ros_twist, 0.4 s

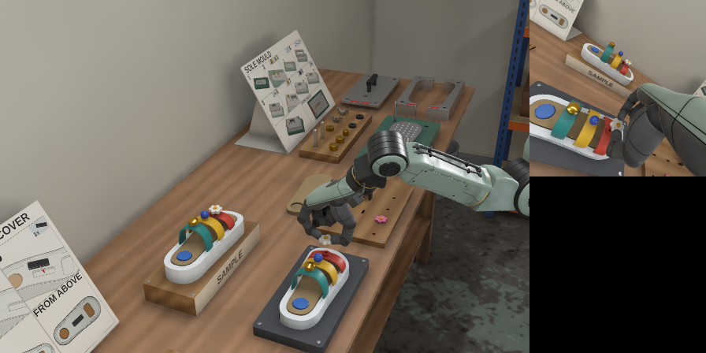R 482 405 110, -3 1 -100, 100 5 -3, 12, tips 22 34 128, 24 77 131, 8 54 76, -14 51 67. Base. Camera -124 1301 879, 57 -66 -49, -77 -64 -4

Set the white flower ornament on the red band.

twist: {linear: {x: -0.001, y: -0.002, z: -0.058}, angular: {x: 0.00, y: 0.04, z: -0.05}}
gripper: {position: 0.000}
thumb: {thumb_x: 0.000, thumb_y: 0.000, thumb_z: 0.000}
index: {index_x: 0.000, index_y: 0.000, index_z: 0.000}
middle: {middle_x: 0.000, middle_y: 0.000, middle_z: 0.000}
ring: {ring_x: 0.000, ring_y: 0.000, ring_z: 0.000}
cmd_vel: {linear: {x: 0.000, y: 0.000}, angular: {z: 0.000}}
